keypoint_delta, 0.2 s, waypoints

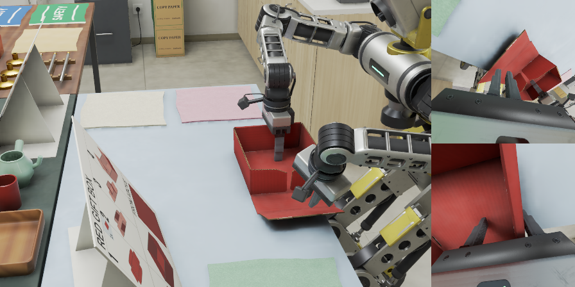R 152 725 1307, 0 100 -1, -16 1 99, 69. L 195 661 981, -8 88 48, -59 -43 68, 11. Base. Camera 739, 0 48 88, 100 1 0

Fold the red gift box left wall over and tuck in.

R500509498502502501500498509 L502512485507500500492499501 B500500500
